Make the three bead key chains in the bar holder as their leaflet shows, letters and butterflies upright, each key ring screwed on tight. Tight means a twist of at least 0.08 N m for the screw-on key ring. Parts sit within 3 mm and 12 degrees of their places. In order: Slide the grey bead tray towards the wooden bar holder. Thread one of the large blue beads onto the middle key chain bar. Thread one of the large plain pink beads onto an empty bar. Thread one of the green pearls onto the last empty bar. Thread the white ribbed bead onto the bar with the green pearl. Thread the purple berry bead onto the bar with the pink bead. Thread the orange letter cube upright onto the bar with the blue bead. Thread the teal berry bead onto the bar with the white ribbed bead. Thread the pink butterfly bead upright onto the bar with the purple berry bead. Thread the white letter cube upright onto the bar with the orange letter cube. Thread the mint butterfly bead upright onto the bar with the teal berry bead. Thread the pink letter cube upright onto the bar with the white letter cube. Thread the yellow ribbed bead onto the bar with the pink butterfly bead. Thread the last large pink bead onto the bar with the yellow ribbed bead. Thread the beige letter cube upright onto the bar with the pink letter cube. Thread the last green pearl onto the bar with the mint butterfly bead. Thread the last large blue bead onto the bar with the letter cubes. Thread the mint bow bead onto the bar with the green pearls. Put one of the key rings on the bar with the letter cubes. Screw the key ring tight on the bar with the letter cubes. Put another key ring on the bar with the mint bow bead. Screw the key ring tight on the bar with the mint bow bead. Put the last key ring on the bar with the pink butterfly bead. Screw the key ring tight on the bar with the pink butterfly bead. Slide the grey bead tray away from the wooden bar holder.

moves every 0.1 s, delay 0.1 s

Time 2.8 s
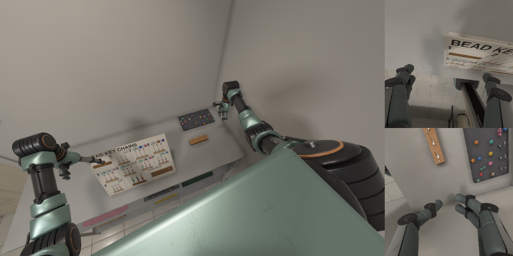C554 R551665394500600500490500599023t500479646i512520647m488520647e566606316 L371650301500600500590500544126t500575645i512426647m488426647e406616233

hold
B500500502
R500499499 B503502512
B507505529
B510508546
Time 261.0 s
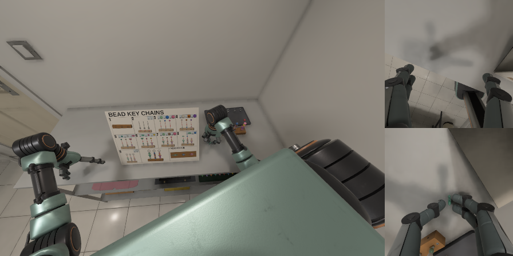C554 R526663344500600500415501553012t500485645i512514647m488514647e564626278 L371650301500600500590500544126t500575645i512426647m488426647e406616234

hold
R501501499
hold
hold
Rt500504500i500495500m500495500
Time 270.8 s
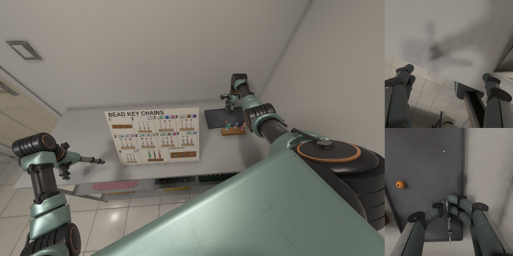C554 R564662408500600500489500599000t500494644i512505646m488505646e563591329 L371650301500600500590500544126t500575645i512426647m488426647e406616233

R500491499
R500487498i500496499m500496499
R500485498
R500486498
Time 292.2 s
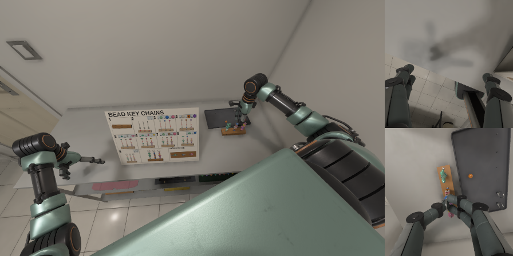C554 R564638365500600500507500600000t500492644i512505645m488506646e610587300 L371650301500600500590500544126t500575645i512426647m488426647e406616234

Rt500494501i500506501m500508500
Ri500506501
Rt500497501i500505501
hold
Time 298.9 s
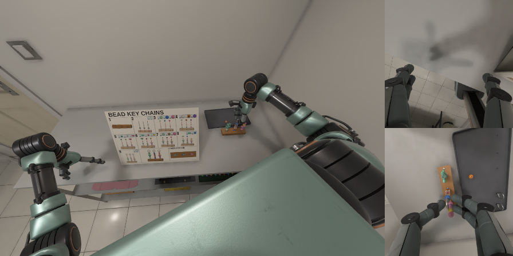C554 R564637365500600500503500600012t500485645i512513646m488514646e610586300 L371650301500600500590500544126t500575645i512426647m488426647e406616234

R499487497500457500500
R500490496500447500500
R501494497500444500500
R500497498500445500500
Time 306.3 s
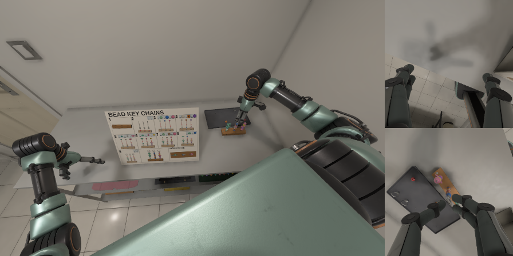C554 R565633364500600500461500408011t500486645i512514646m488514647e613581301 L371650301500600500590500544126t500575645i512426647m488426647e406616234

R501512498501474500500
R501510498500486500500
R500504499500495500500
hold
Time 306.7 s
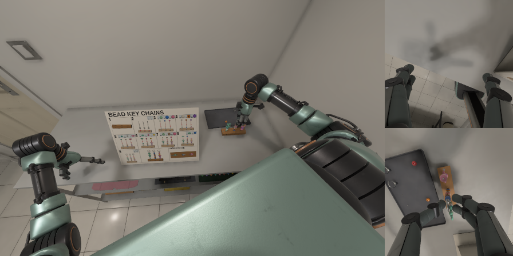C554 R565638364500600500495500400011t500486645i512514646m488514647e612584300 L371650301500600500590500544126t500575645i512426647m488426647e406616234

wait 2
Rt500504501i500496501m500495500
hold
Rt500504500i500496500m500495500
Rt500506500i500494500m500494500
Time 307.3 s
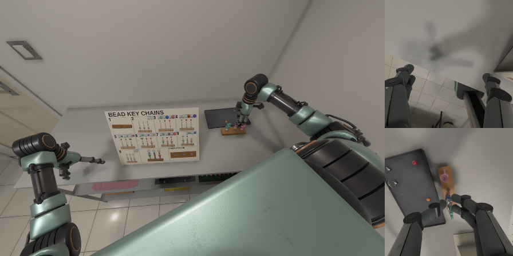C554 R565638364500600500495500400006t500488646i512511647m488511647e611585300 L371650301500600500590500544126t500575645i512426647m488426647e406616234

Rt500506500i500494500m500494500
Rt500501500i500499500m500499500
R500499498500507500500t500508496i500494497m500493497
R500499498500520500500t500517490i500487493m500485492
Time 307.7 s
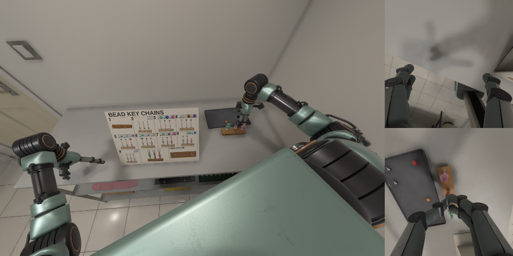C554 R565638364500600500495500400000t500493646i512506647m488507648e611585300 L371650301500600500590500544126t500575645i512426647m488426647e406616234

R500499499500534500500t500525484i500480489m500478488
R499499499500545500500i500482490
R499498499500552500500t500522486i500485492m500481490
R499498498500553500500t500518489i500489494m500484492
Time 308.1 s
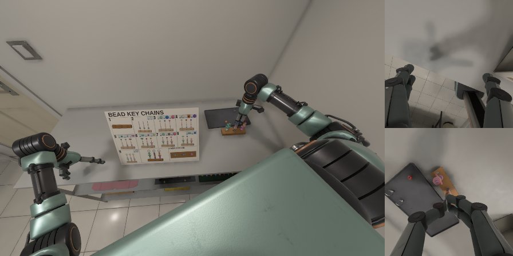C554 R564638364500600500449500414000t500495644i512503645m488505646e611585300 L371650301500600500590500544126t500575645i512426647m488426647e406616234

R499498499500554500500t500521487i500487493m500482490
R499499499500554500500t500523485i500485492m500480489
R499499500500554501500t500524484i500484491m500479488
R499498500500553501500
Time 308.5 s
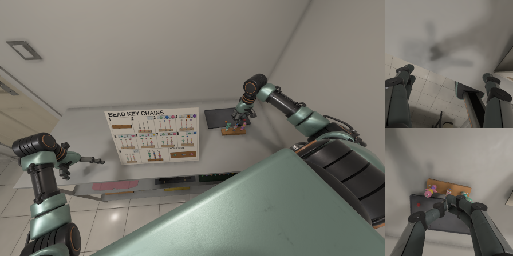C554 R564638364500600500403500477000t500495644i512503645m488505646e610586300 L371650301500600500590500544126t500575645i512426647m488426647e406616234

R500498500500554500500
R500499500500555500500t500522486i500486493m500481490
R500499500500555500500t500524484i500484491m500479488
R500498500500554501500
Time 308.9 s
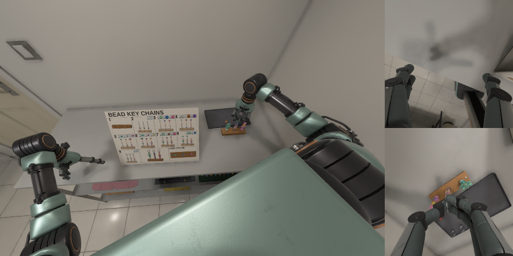C554 R564638365500600500416500555000t500495644i512503645m488505646e609587300 L371650301500600500590500544126t500575645i512426647m488426647e406616234

R501498500501549501500t500522487i500486493m500481490
R501499500501538500500t500524484i500484491m500479488
R500499499500529500500t500522486i500486493m500481490
R500499499500525500500t500517490i500490495m500485492
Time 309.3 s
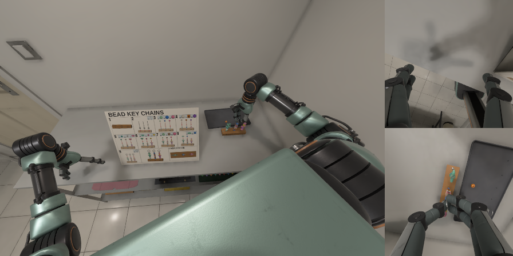C554 R564638365500600500472500596000t500495644i512503645m488505646e610587300 L371650301500600500590500544126t500575645i512426647m488426647e406616234

R501499499501522500500
R501499499501518500500t500519490i500490495m500483492
R501499499500513500500t500521488i500488494m500480490
R500499499t500523485i500486492m500478488
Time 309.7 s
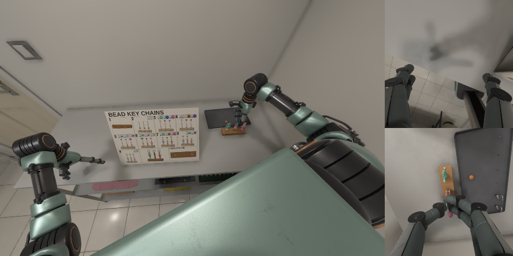C554 R565638365500600500505500600000t500495644i512502645m488506647e610587300 L371650301500600500590500544126t500575645i512426647m488426647e406616234

Rt500524484i500485492m500477487
Ri500486492
hold
R500499499501502500500
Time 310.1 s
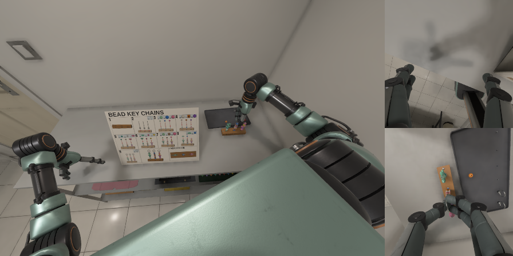C554 R564638365500600499510501600000t500495644i512502645m488506647e610587300 L371650301500600500590500544126t500575645i512426647m488426647e406616234

R500499499501504500500
R500499499501505500500
R501499499501506500500
R501499499500505500500
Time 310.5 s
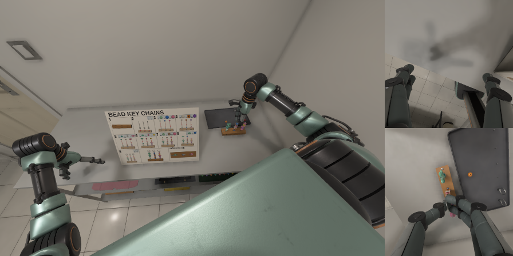C554 R564638365500600500515500599000t500495644i512502644m488506647e610587300 L371650301500600500590500544126t500575645i512426647m488426647e406616234

hold
hold
Rt500519489i500490495m500482491
Rt500507497i500496499m500494498
Rt500499500i500501500m500501500
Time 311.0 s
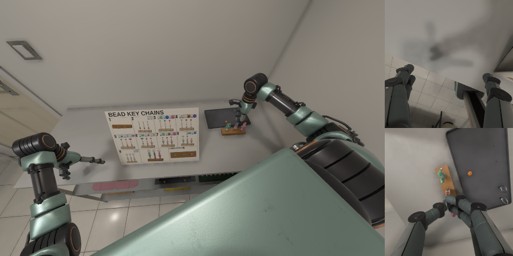C554 R565638365500600499518501598000t500495645i512502645m488506647e610587300 L371650301500600500590500544126t500575645i512426647m488426647e406616234

R500499499t500498500i500502500m500502500
Rt500496500i500503500m500503500
Rt500496500i500505500m500504500
Rt500492500i500508501m500506499
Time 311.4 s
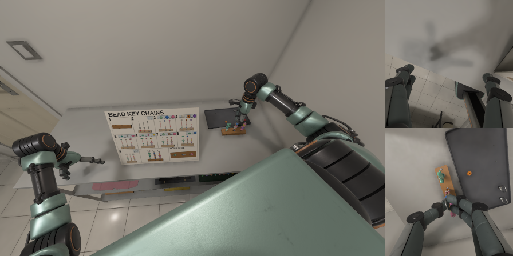C554 R565638365500600500518500598000t500492645i512504645m488509647e610587300 L371650301500600500590500544126t500575645i512426647m488426647e406616234

Ri500508501m500504499
Rt500496501
Ri500504501m500501500
hold
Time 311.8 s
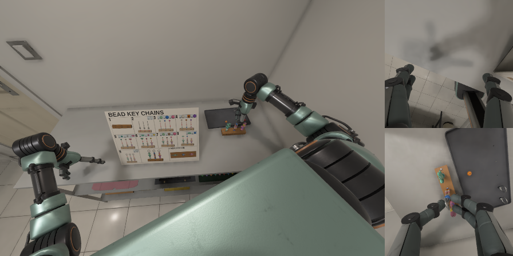C554 R565638365500600500518500598011t500485645i512512646m488514646e610587300 L371650301500600500590500544126t500575645i512426647m488426647e406616234

hold
R500486499
R501475500
R502476505
R503485514500498500500t500499500
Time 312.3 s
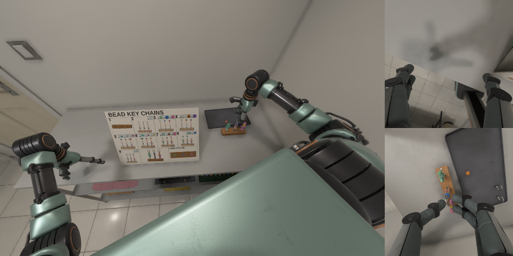C554 R565633366500600500518500598011t500485646i512513646m488514646e611583301 L371650301500600500590500544126t500575645i512426647m488426647e406616234

R507498530500495500500
R510509543501492500500
R510516548501490500500
R510520549501489499500
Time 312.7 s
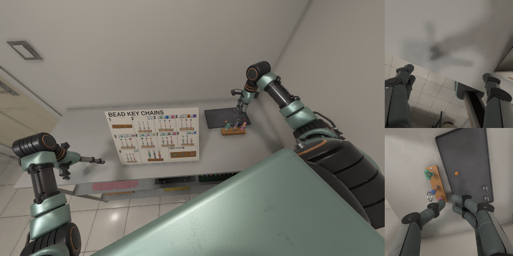C554 R568631378499600500512500599012t500485646i512513646m488514646e601591308 L371650301500600500590500544126t500575645i512426647m488426647e406616234

R509522544501490499500
R509523542501490499500
R508523535501491499500
R507523529501493499500
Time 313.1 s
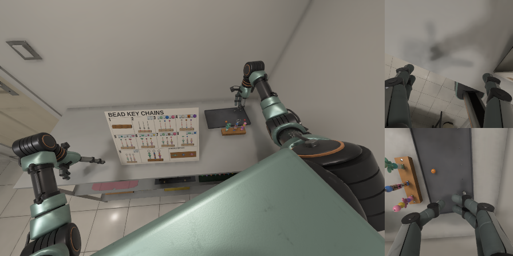C554 R572641398499600499496501600012t500484646i512513646m488514646e581595320 L371650301500600500590500544126t500575645i512426647m488426647e406616233

R506523523502495499500
R504521514
R502518506
R502509501501500499500
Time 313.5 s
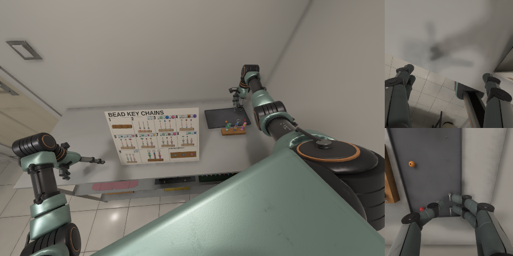C554 R574651408499600499489501599012t500484646i512513646m488514646e571588329 L371650301500600500590500544126t500575645i512426647m488426647e406616233

hold
R500499499
hold
hold
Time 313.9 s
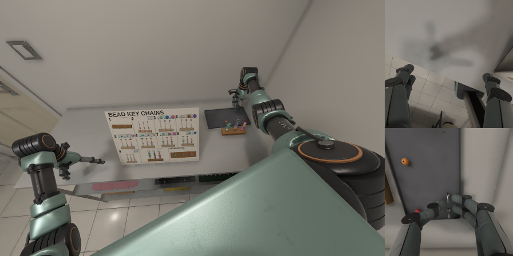C554 R574654409500600500489500599012t500484646i512513646m488514646e569587330 L371650301500600500590500544126t500575645i512426647m488426647e406616233

R500508498
R501517498
R500517499
R500512499
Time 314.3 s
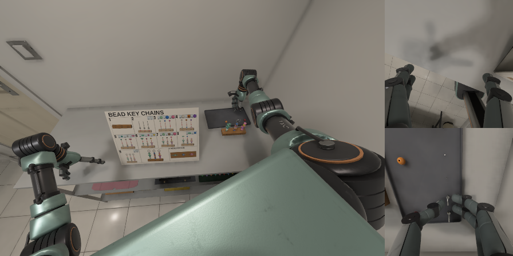C554 R574658409499600500489500599012t500484646i512513646m488514646e568587331 L371650301500600500590500544126t500575645i512426647m488426647e406616233

R500506498
hold
hold
hold
hold
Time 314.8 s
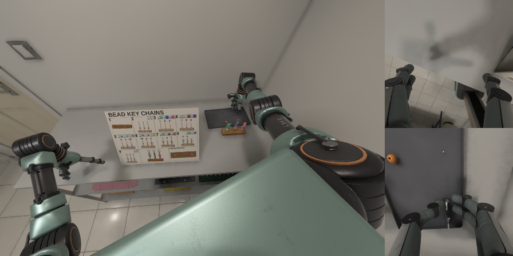C554 R575662410500600500489500599012t500484646i512513646m488514646e566585332 L371650301500600500590500544126t500575645i512426647m488426647e406616233

R499499497
hold
hold
hold
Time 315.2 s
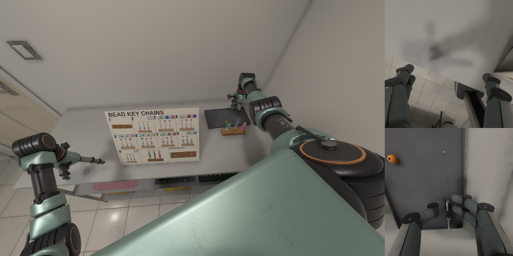C554 R574662409500600500489500599012t500484646i512513646m488514646e566585332 L371650301500600500590500544126t500575645i512426647m488426647e406616233

Rt500506500i500496500m500496500
hold
Rt500506500i500495500m500496500
Rt500506500i500495500m500496500
Rt500505500i500495500m500496500
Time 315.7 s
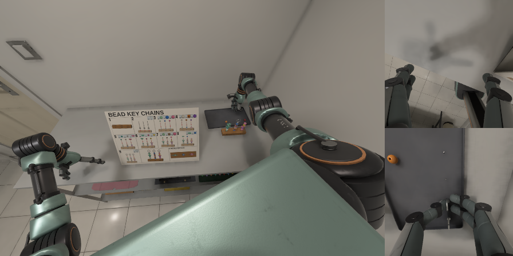C554 R574662409500600500489500599002t500490646i512509646m488510646e566585332 L371650301500600500590500544126t500575645i512426647m488426647e406616233

Ri500495500m500496500
R500498498t500502499i500499500m500499500
Rt500505498i500497499m500497499
R500498498t500508497i500495498m500496498
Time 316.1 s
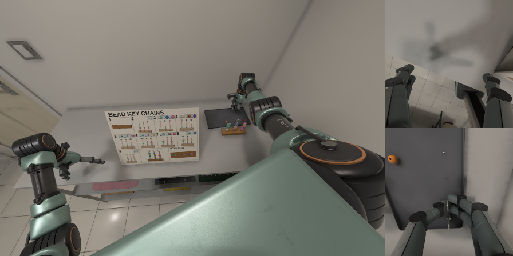C554 R574662409500600500489500599000t500494646i512506647m488507646e566585332 L371650301500600500590500544126t500575645i512426647m488426647e406616233

R500497498t500507497
R500494498m500496498
R500489499t500507497
R500486499
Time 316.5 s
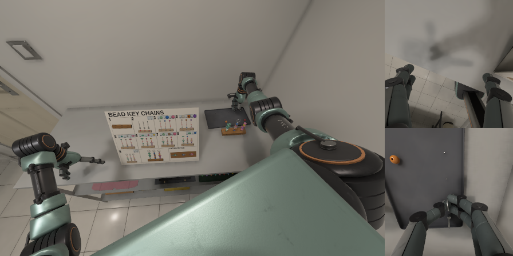C554 R574661409500600500489500599000t500495645i512505647m488506646e567586331 L371650301500600500590500544126t500575645i512426647m488426647e406616233

R500485497i500495498
R500488497
R500493498
hold
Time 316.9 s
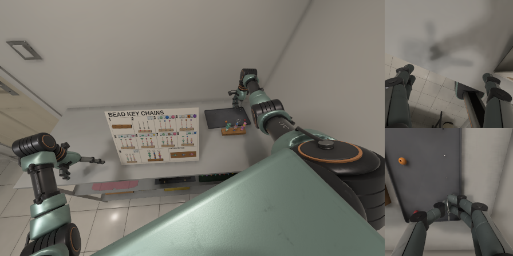C554 R574656409500600500489500599000t500496645i512505647m488506646e569588330 L371650301500600500590500544126t500575645i512426647m488426647e406616233

hold
R491492491500491500500t500507496i500494497m500495498
R482486482500481500500t500508496m500494498
R481485478500471500500i500493497
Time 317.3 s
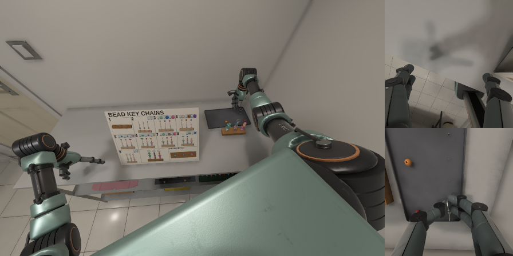C554 R572654407500600500479500598000t500496645i512505646m488506646e570590328 L371650301500600500590500544126t500575645i512426647m488426647e406616233

R483486479500463500500
R485487480500458500500
R486487481499456500500
R488487481499456500500
